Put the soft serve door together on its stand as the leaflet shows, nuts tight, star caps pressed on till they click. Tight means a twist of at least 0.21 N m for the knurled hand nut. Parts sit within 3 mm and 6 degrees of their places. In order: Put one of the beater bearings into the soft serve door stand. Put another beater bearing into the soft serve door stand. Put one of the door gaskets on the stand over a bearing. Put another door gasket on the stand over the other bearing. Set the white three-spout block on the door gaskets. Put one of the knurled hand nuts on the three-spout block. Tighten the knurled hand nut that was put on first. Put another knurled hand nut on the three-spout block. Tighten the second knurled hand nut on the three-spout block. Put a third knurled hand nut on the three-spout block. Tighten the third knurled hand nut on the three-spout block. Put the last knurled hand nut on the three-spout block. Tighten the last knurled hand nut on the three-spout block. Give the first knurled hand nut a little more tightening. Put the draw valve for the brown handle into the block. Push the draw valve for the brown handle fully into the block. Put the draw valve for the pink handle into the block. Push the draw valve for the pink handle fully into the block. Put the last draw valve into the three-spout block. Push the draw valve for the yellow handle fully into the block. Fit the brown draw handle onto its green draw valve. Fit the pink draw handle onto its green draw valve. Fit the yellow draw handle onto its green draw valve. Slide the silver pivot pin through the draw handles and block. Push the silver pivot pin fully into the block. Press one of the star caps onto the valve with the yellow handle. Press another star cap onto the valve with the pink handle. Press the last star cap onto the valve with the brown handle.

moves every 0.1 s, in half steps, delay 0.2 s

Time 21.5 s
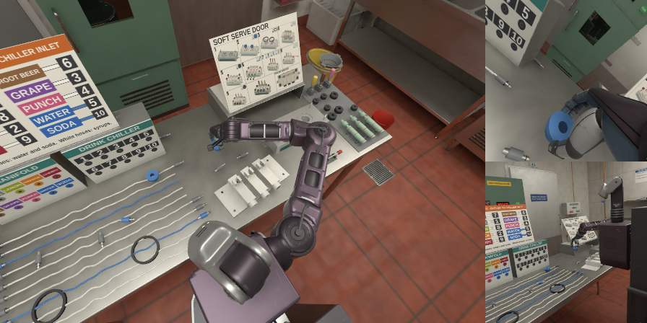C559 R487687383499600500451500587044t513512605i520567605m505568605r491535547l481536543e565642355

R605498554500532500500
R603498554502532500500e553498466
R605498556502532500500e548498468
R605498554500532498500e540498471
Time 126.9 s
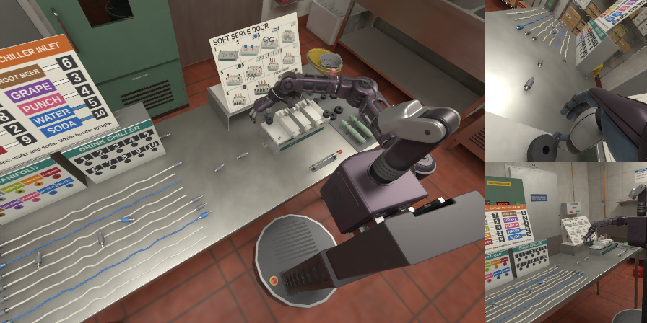C559 R529694420500600500403500476029t512524603i520565605m506566605r491534555l482532550e615645411

R526500474t503487501e532484503
R511500465t507489501
R495500462t510494501
R479498468t512499501
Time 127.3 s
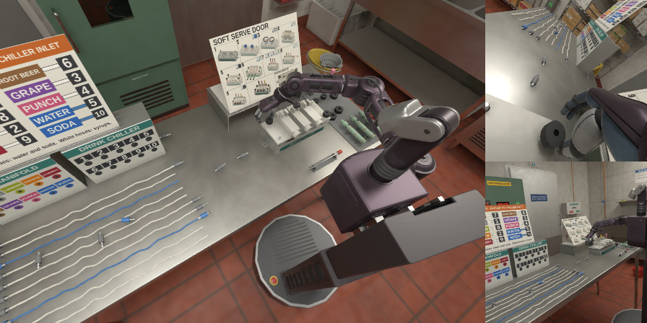C559 R535694420500600501403500476040t502514604i520565605m506566605r491534555l482532550e621644412

R468500478t511505501
R463500495t508509501
R467500511t503512500
R476500524t499513500
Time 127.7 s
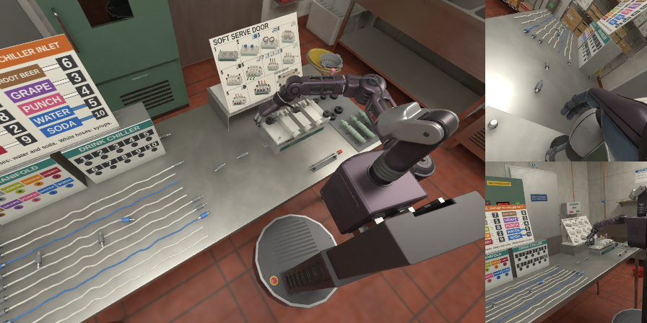C559 R533694414500600500403500476052t515502604i520565605m506566605r491534555l482532550e619642412

R488500531t494512500
R505502536t491507500
R520502530t489501500
R532502520t491495501
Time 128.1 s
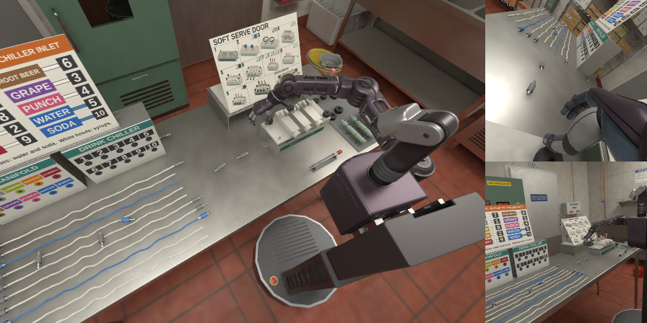C559 R528694417500600500403500476037t524517604i520565605m506566605r491534555l482532550e614644411

R536504503500500500500t491489501
R535504487t494484502e537492507
R530504474t499480502e529490506
R515502465t503480502e516490503
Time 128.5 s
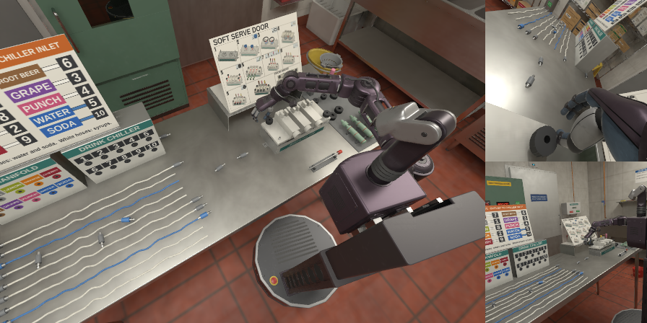C559 R531694421500600500403500476025t510528602i520565605m506566605r491534555l482532550e618645412

R499502460t508486501e504494500
R481498467t512495501
R468500478t513501501
R463500495t511506501
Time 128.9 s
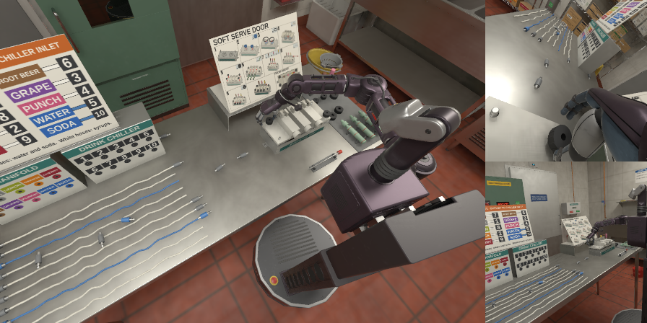C559 R535694417500600500403500476049t503504603i520565605m506566605r491534555l482532550e622643412

R465500509t505510500
R476500522t500512500
R488500531t497513500
R505502536t493510501
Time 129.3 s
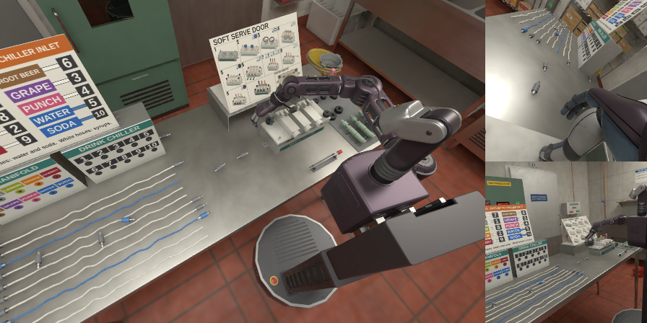C559 R530694415501600500403501477052t522501604i520565605m506566605r491534555l482532550e616643411

R519504533t490504501
R530504522t488498501
R537504509t486490502
R538506493t486483503
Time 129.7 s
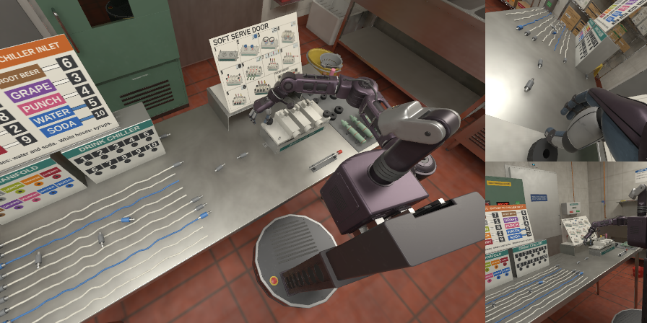C559 R529694420500600500403500477029t526524603i520565605m506566605r491534555l482532550e615644411

R533506481t487476503
R522508472t491469504e522486502
R510506471t495463504e506486500
R498506474t502458504e490494499
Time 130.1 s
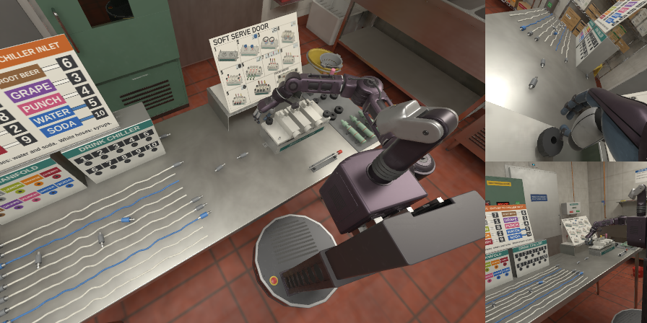C559 R533693419500600500403500476017t508537599i520565605m506566605r491534555l482532550e620644412

R489506483t507457503
R484508497t514457501
R485510511t512461499
R492512527t516466498
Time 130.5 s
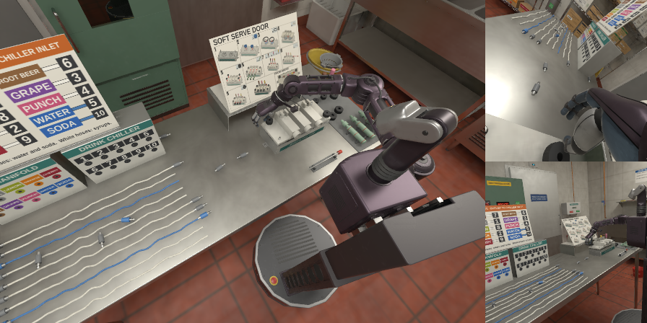C559 R530693414500600501403500476029t498524601i520565605m506566605r491534555l482532550e618642412

R505512536t514472497
R519514537t511476496
R533514533t506480496
R546514524t502483497
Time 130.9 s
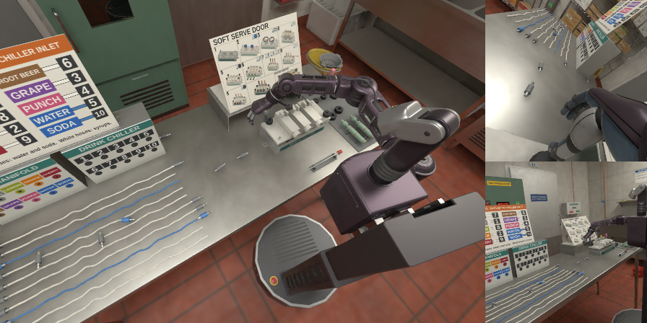C559 R526693417500600500403500476043t515510605i520565605m506566605r491534555l482532550e613643411

R551514512t498482498
R550514496t496478499
R547512490t496474501
R548512496t498471503
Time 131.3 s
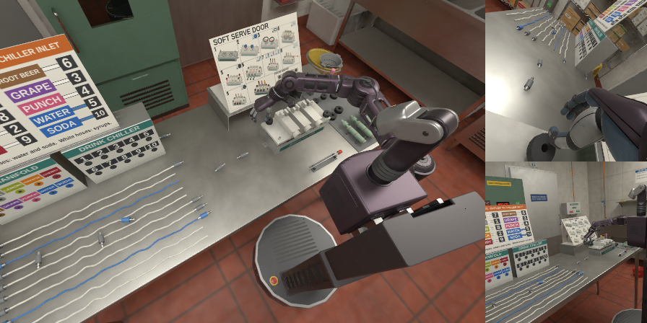C559 R530693420500600500403500477026t523528601i520565605m506566605r491534555l482532550e617644412

R544510504t497469505
R537506509t497466506
R523508514t492468505
Rt494491502
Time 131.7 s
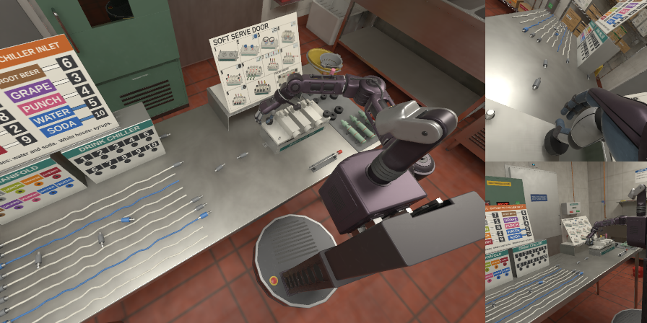C559 R535693418500600500403500476020t525533596i520565605m506566605r491534555l482532550e623644413

Rt494497501
Rt491499501
Rt492501500
Rt493501500
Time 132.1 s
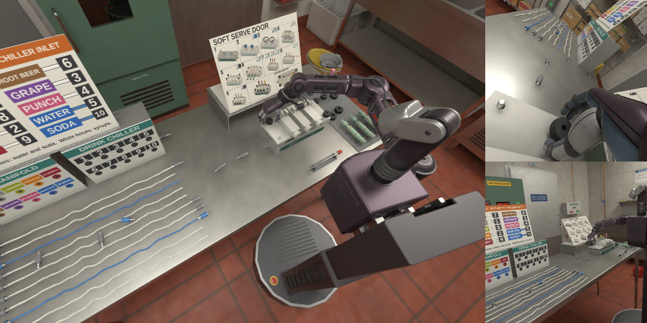C559 R538694419501600500403501477044t519510603i520565605m506566605r491534555l482532550e625644413

R501494492t494501500
R501488482e508480499
R501474486t499501500e502476500
R500466500t502501501
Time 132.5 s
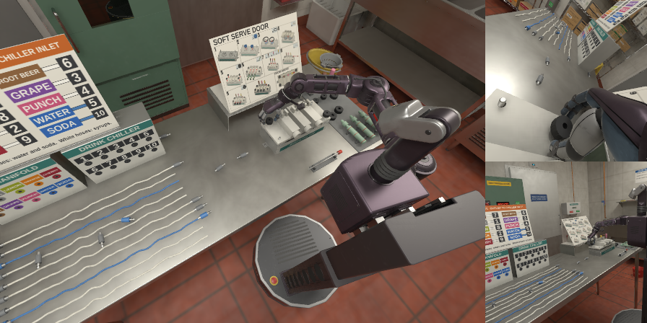C559 R539694419500600500403500477041t511512603i520565605m506566605r491534555l482532550e625644413

R499482508t503500501
R499510508
R498526504
R498526502
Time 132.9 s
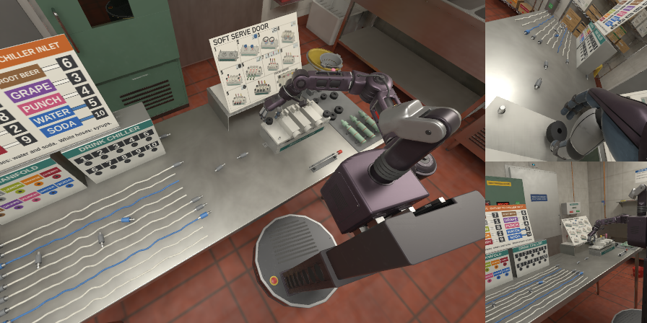C559 R539690419500600500403500476040t511513604i520565605m506566605r491534555l482532550e625641413

R498516498
hold
R500502496
hold
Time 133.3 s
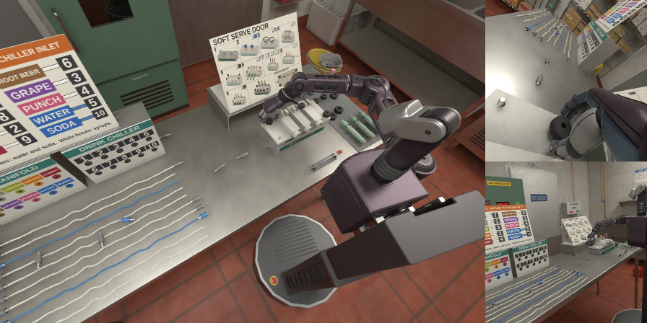C559 R539694420500600500403500476041t512513604i520565605m506566605r491534555l482532550e625644413

R500500498
R493498507
R476498524
R456498532
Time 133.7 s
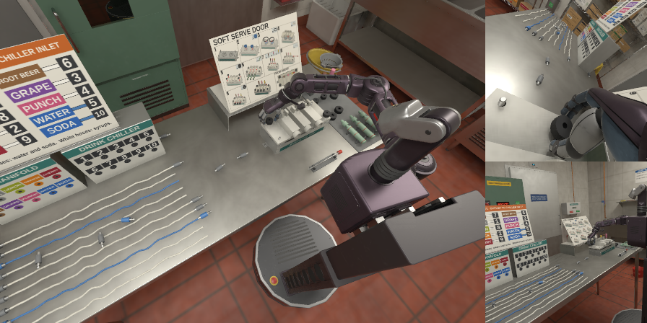C559 R539695420500600500403500476041t512513604i520565605m506566605r491534555l482532550e625644413

R439498515
R439500487
R452500456
R476498448
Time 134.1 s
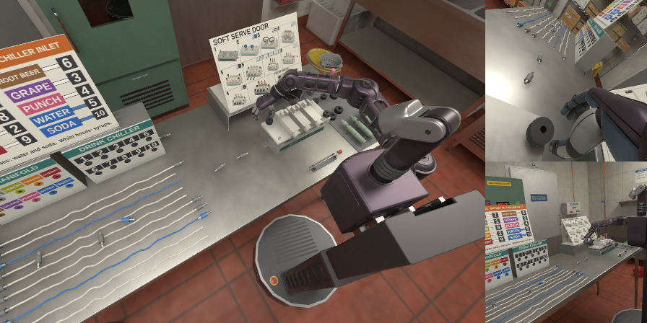C559 R530694424500600499403500476041t512513604i520565605m506566605r491534555l482532550e616646411

R503498468
R522498496
R521500514
R518500523
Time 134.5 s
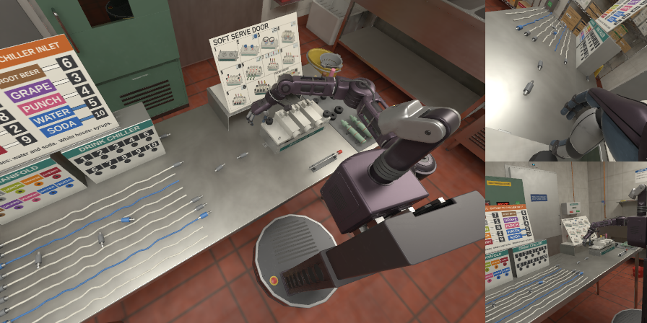C559 R526694417500600500403500476039t512514604i520565605m506566605r491534555l482532550e612645411

R520502524t499492501
R528502518t499489501
R533502505t501487501
R534502493t503486501
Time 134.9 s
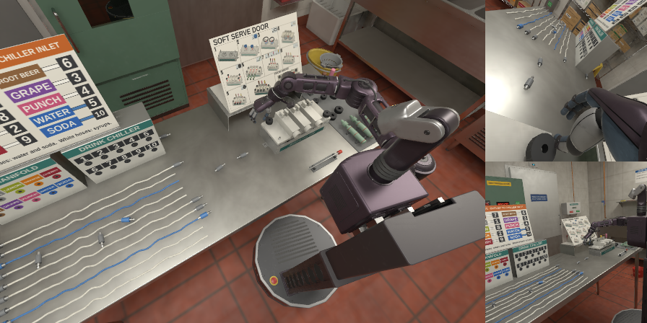C559 R529694421500600500403500476032t511521603i520565605m506566605r491534555l482532550e615646411

R529500482t505488501
R518500472t507492501
R505500465t507497500
R491500467t502504500
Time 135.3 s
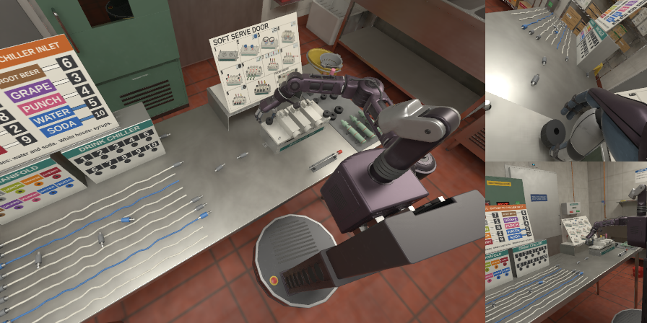C559 R535694420500600500403500476046t510507605i520565605m506566605r491534555l482532550e621646412

R480500474t499507500
R471500484t498507500
R466500497t498508500
R467500511t497510500
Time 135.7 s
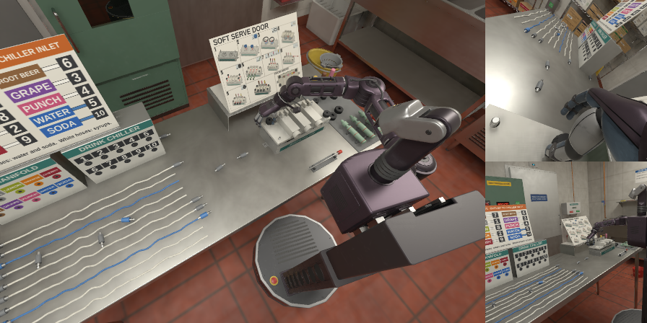C559 R534695414500600500403500476048t515506605i520565605m506566605r491534555l482532550e621645412

R474500526t494511499
R489500535t491508499
R507502538t490503499
R522502528t491497500
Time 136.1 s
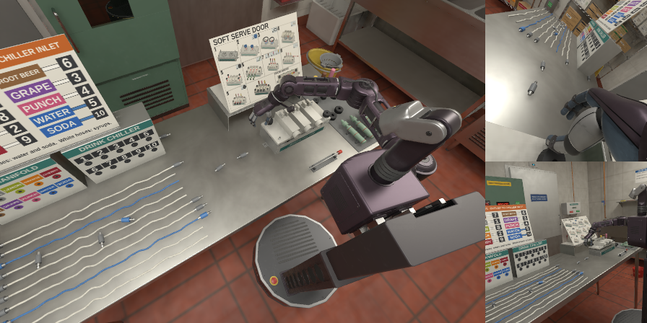C559 R528694416500600500403500477035t518518604i520565605m506566605r491534555l482532550e615646411

R531502516t493493500
R534502501t496490501
R533502485t501488501
R530500480t504489501
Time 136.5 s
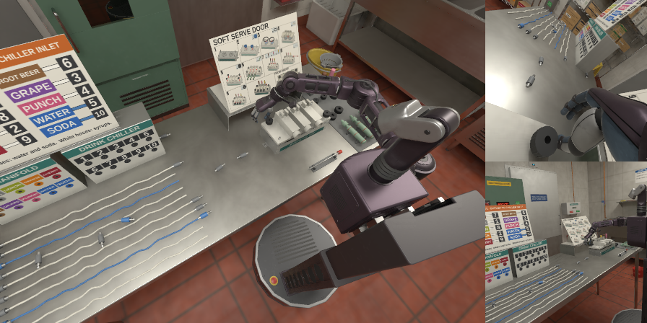C559 R532694421500600500403500477031t506522603i520565605m506566605r491534555l482532550e617647412

R529500488t506491501
R524498496t509495501
Rt506500501
Rt503503501
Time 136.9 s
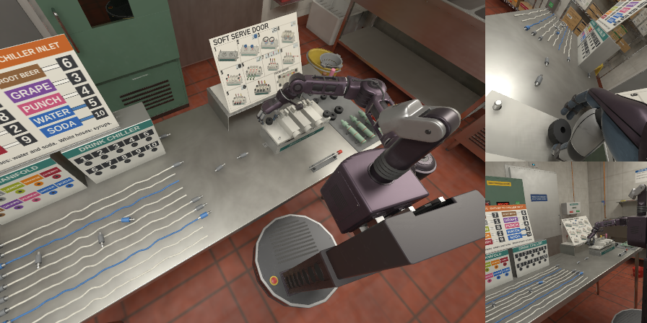C559 R538695419500600500403500476044t509510604i520565605m506566605r491534555l482532550e623647413

R500500500t501503500
hold
R500500498500498500500t500503500i500499500m500498500
R500500498500470500500t500504500i500498500m500497500e482490499
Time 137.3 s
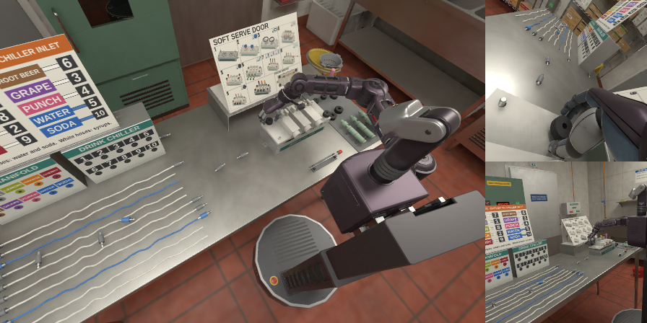C559 R539695420500600500403500476041t513512605i520565605m506566605r491534555l482532550e625647413

R498500498500434500500t500502500
R498498498500432502500t500512500i500488500m500488500
R498500496500458502500t500511500i500488500m500488500
R500498496500484500500t500505500i500495500m500496500
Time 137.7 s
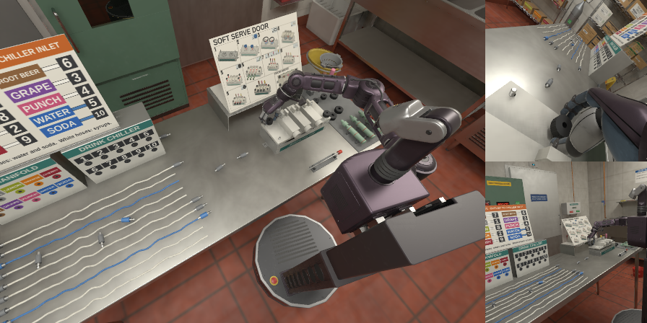C559 R539695420500600500413500451036t513515605i520563605m506563605r491534555l482532550e621646412

Rt501514496i499496498m499496497r500500499l500501499
R500500498t502527490i498490496m499490494r500500497l501500498
Rt503533486i498486495m499486493
Rt502530487l501500498
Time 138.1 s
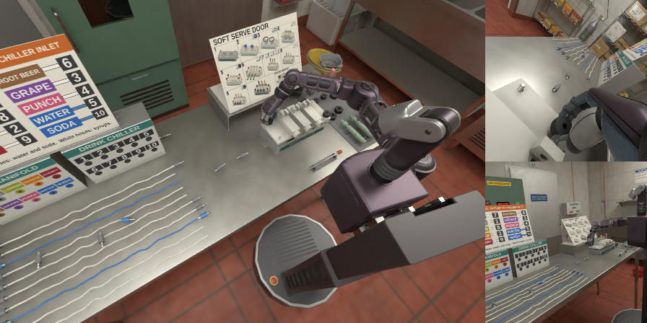C559 R539695420500600499420499441025t513520605i520557605m505558605r491534555l482533549e617649412

Rt502532486i498483494m500483493r500500498l501500498
Rr500500498
Rr500500498l500500498
R498498498502516500500r500500498l500500498
R498498498502558498500
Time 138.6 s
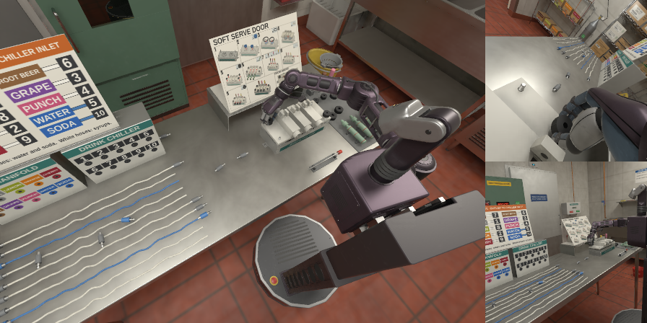C559 R539695420500600499419499441023t514522604i520557605m505557605r491534552l483533546e617649412

R498498498502594500500i498484495r500501498l500501498e555442508
R498498498500598502500
R498498498500590502500e518414495
R498498498498584500500r500501498l500501499
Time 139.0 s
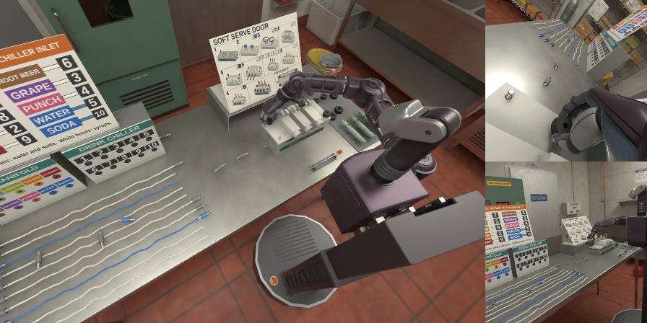C559 R539695419501600501404501471023t513522604i520556605m506557605r492534550l482533544e624644413

R500500498498582500500e489452491
R500500498498580500500e490492497
R500498500500588500500
R500498500500602500500
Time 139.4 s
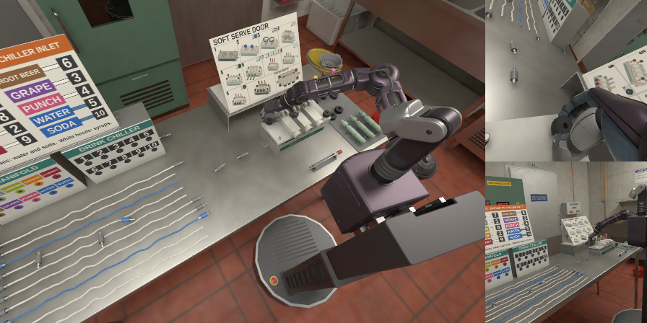C559 R539695419500600500404500530022t512522604i521556605m506558605r492535548l482534543e625630411

R500498500502596502500
R500498500502556502500
Rt505532486r500501499l500501500
hold
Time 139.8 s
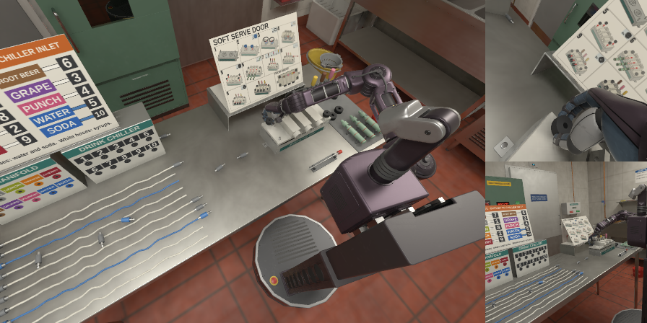C559 R539695419500600500441500581022t512522604i521556605m506558605r492535547l482534543e618631410

hold
hold
hold
hold
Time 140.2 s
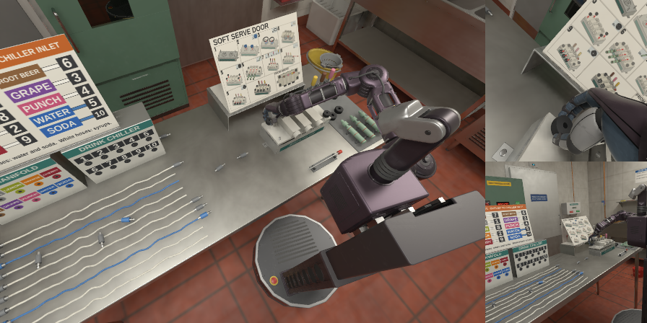C559 R539695419499600500448499585022t512522604i521556605m506558605r492536547l482535543e616631410

Rt503519494i498491498m499490497
Rt500502500i500499500m500499500
Rt500498500i500502500m500502500
Rt500496500i500504500m500504500
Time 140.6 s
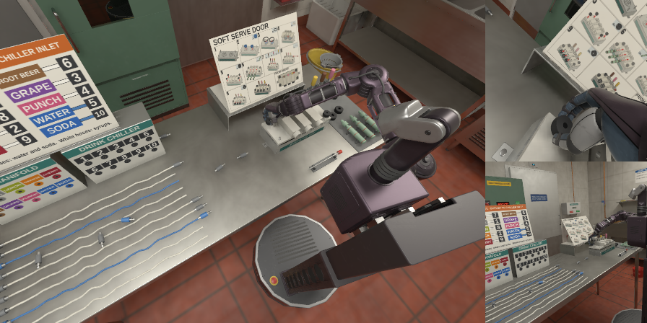C559 R539695419499600500448499585023t512522604i521556605m506558605r492536547l482535543e616631410

Rt500492499i500508499m500508499r500500501l500500501
Ri499508500m500506500r500499503l500498502
Rt500496500i499504500m500502500r500498506l501498505
Rt500500501r500499504l500499503
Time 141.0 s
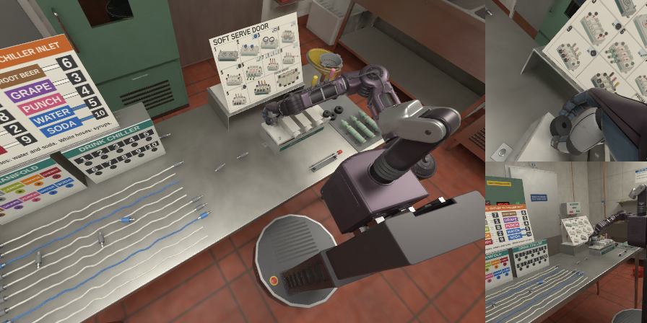C559 R539695420499600500448499585032t513517605i521561605m506562605r492536547l482535543e616631410

R498500498500480500500t500501500l501498503
R498500498500438498500r500500502l501499502e539498507
R500500498500408498500t500501500l501499502
R502498498500404500500l500500502e543492505
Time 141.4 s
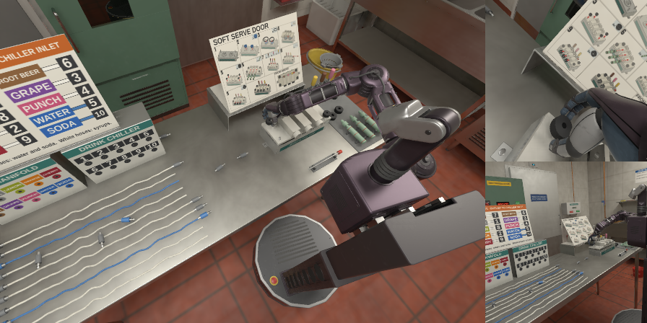C559 R539695420499600500444499583039t513513605i520565605m506564605r492534552l482533547e617631410

R502500498498412502500r500500502
R498498498500418502500
R496498498500418502500e513556509
R498498498500416500500t500504500i500497500m500496500r500500501e501592510
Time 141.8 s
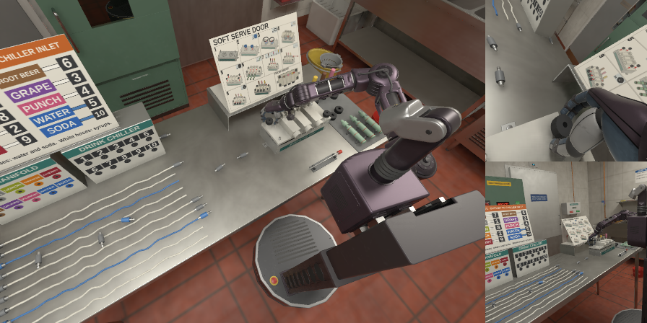C559 R539695419501600500406501535038t513514605i520565605m506564605r492534554l482532549e625630411

R500500500500406500500t500512500i500488500m500488500
R500500498500400500500t500512500
R498500496500418502500t500504499i499499500m499499499
R500500494500450502500t501514496i498495498m499495497r500500498l500501499
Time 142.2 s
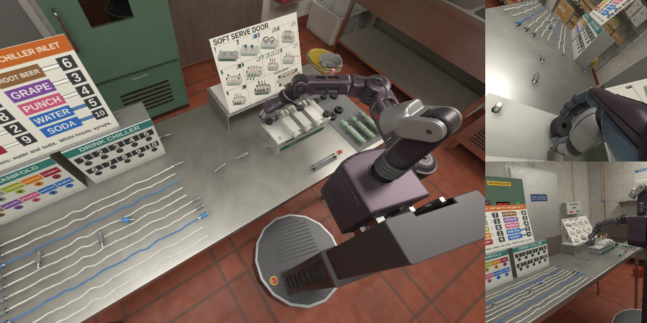C559 R539695420501600500403501477031t513518605i520561605m506561606r492534555l482532550e625645413

R502502496502478500500t503527489i498491496m499490494l501500498
Rt503530488i499488496m500488495r500500497
Rt503529488i499488496m500487495l501500498
Rt502526489r500500498l501500498
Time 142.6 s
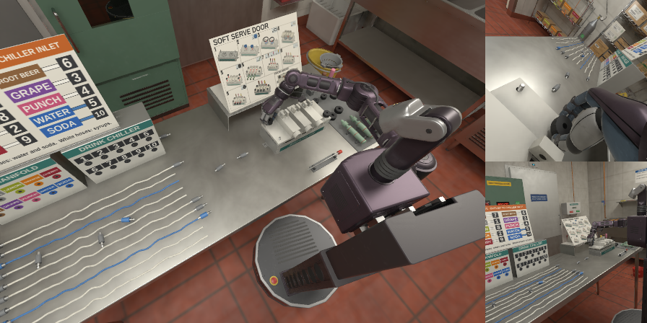C559 R539695420499600499419499441024t513522604i519558605m505558605r492534554l482533549e618650412

R498498496t502528487i498488496r500500498
Rt502528488m500486495r500500498l500500498
Rr500500498l500500498
Rr500500498
R498498498500514500500
R498498498500556500500t501528488m499487495r500501498l500501499
R498498498502592500500
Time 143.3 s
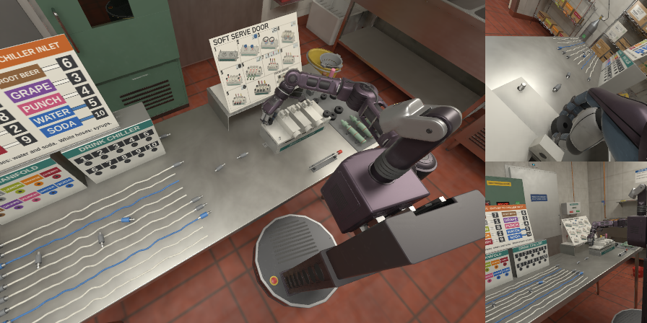C559 R539695420500600500420500440023t513523604i520558604m505558605r492534550l483533545e617650412

R498498498502600500500e546426504
R498498498500592500500
R498500498498586500500r499501499l500501499e506440496
R498500498498588500500e496472496
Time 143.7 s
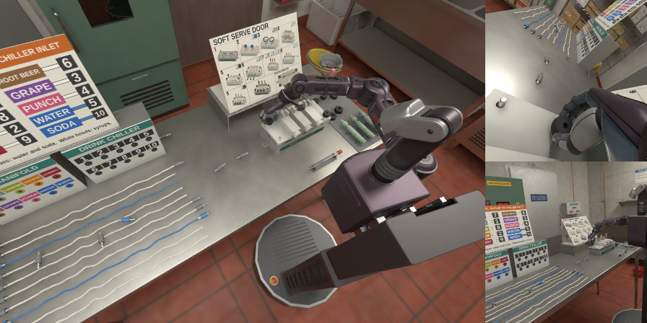C559 R539695419500600501401501487023t513523604i520558604m504558605r492535548l482534544e626643413

R498498500500592502500
R498498500500604500500
R498498500500610500500
R498498502502582502500
